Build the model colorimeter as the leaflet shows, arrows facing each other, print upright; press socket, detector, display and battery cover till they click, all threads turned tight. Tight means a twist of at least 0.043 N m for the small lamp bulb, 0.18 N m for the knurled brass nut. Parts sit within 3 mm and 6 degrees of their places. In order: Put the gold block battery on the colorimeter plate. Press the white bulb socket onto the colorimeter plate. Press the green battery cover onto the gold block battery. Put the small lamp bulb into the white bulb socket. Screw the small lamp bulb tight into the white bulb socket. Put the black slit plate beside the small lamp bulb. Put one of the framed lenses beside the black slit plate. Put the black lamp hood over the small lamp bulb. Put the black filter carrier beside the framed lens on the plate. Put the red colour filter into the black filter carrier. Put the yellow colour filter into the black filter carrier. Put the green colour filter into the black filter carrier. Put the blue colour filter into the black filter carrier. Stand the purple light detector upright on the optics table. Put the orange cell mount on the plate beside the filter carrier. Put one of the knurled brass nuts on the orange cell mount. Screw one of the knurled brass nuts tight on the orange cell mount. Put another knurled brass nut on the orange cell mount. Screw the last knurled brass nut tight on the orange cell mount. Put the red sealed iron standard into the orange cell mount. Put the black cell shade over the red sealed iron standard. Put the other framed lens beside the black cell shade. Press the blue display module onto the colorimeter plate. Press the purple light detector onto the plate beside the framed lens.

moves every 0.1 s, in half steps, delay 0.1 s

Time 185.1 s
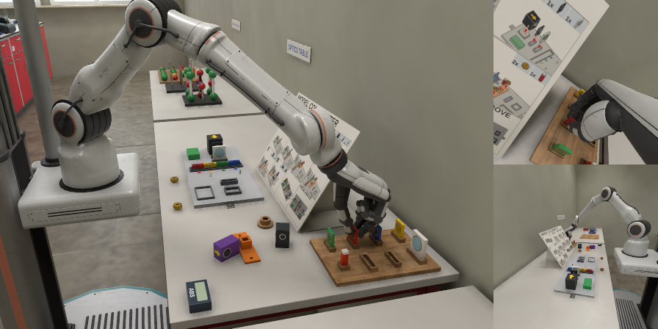C523 R563632462500600500598500521001t522556676i534578678m508577678r486557585l470557577e449518486

R498482502
R498476502r499501497l500501497
R498472502
R498476500500502500500r499502498l500501498
R498484500
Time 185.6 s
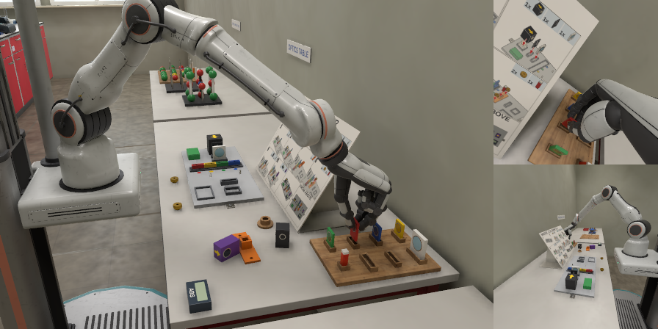C523 R563628462500600500598500520001t522556676i533578678m508577678r486558581l469559573e448516486

hold
Rr500502499
hold
hold
R490472504
R480446510500504500500
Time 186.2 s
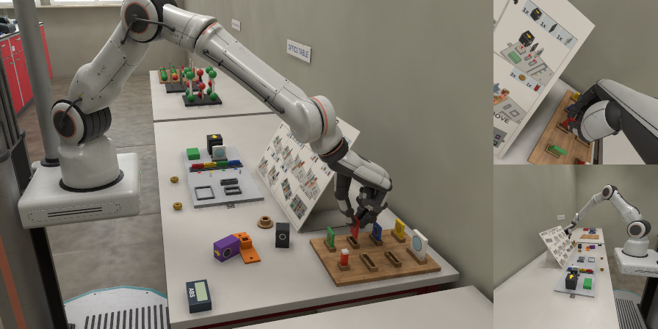C523 R563626462500600500598500520001t522556676i533578678m508577678r486561580l469559572e447515487

R456428518500512498500
R434432530500518500500
R420440538500522500500
R414450543500524502500
R410460547500526502500
